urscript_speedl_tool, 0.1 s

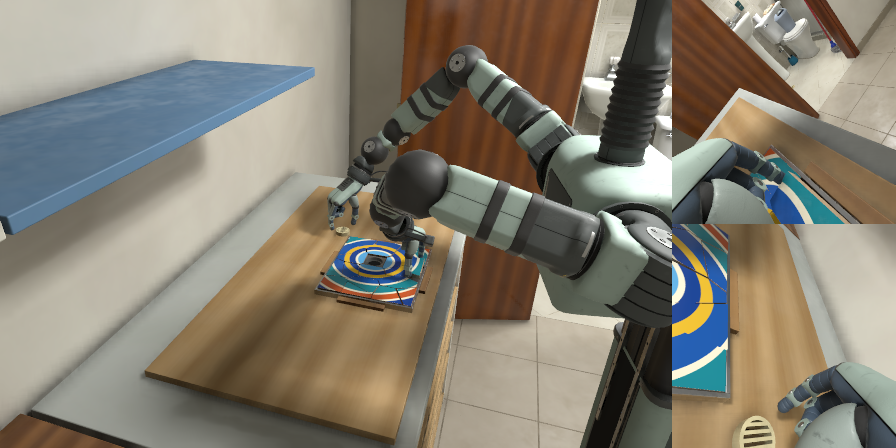R 17 595 1159, 0 100 -1, -88 0 -47, 32, tips 13 9 105, 13 70 105, 6 37 62, -9 34 55. L 173 589 955, 8 100 1, -50 5 -86, 41, tips 14 -3 105, 12 -75 106, 6 -38 53, -8 -36 47. Base. Camera 639, 0 46 89, 100 0 0

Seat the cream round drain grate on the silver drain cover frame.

speedl(in_tool([-0.005, -0.001, 0.047, 0.00, 0.00, 0.00]), a=5) # right
rq_move(157) # right
set_thumb([-0.002, 0.011, 0.000]) # right
set_index([0.000, -0.022, 0.000]) # right
set_middle([0.000, 0.000, 0.000]) # right
set_ring([0.000, 0.000, 0.000]) # right
speedl(in_tool([-0.002, 0.000, 0.010, 0.00, 0.00, 0.00]), a=5) # left
rq_move(176) # left
set_thumb([0.000, 0.000, 0.000]) # left
set_index([0.000, 0.000, 0.000]) # left
set_middle([0.000, 0.000, 0.000]) # left
set_ring([0.000, 0.000, 0.000]) # left
set_base([0.000, 0.000, 0.00])
